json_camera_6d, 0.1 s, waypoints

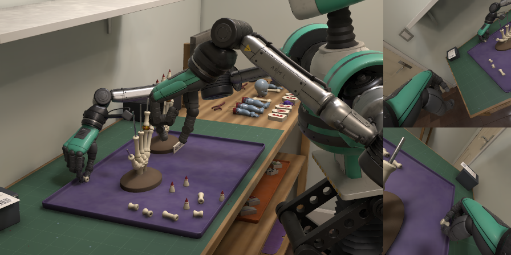R -295 135 1578, -2 95 31, -49 25 -83, 1, tips 15 35 124, 16 58 125, 7 44 70, -9 40 62, -21 39 55. L -34 13 1055, -3 95 31, 96 11 -26, 10, tips 15 -29 125, 15 -65 126, 6 -43 74, -10 -41 66, -22 -39 60. Base. Camera 644, 3 -95 -31
{"right": {"position": [-0.295, 0.135, 1.578], "rotation": [0.870, 0.171, -0.462, -0.492, 0.254, -0.832], "gripper": 0.001, "thumb": [0.015, 0.035, 0.124], "index": [0.016, 0.058, 0.125], "middle": [0.007, 0.044, 0.070], "ring": [-0.009, 0.040, 0.062], "little": [-0.021, 0.039, 0.055]}, "left": {"position": [-0.034, 0.013, 1.055], "rotation": [0.282, -0.295, 0.913, 0.959, 0.113, -0.259], "gripper": 0.010, "thumb": [0.015, -0.029, 0.125], "index": [0.015, -0.065, 0.126], "middle": [0.006, -0.043, 0.074], "ring": [-0.010, -0.041, 0.066], "little": [-0.022, -0.039, 0.060]}, "base": [0.000, 0.000, 0.000]}

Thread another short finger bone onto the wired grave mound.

{"right": {"position": [-0.294, 0.136, 1.579], "rotation": [0.863, 0.177, -0.472, -0.504, 0.253, -0.826], "gripper": 0.000, "thumb": [0.016, 0.042, 0.122], "index": [0.017, 0.051, 0.123], "middle": [0.007, 0.044, 0.067], "ring": [-0.009, 0.040, 0.059], "little": [-0.021, 0.039, 0.053]}, "left": {"position": [-0.034, 0.014, 1.056], "rotation": [0.282, -0.295, 0.913, 0.959, 0.113, -0.259], "gripper": 0.010, "thumb": [0.015, -0.029, 0.125], "index": [0.015, -0.065, 0.126], "middle": [0.006, -0.043, 0.074], "ring": [-0.010, -0.040, 0.066], "little": [-0.021, -0.039, 0.060]}, "base": [0.000, 0.000, 0.000]}
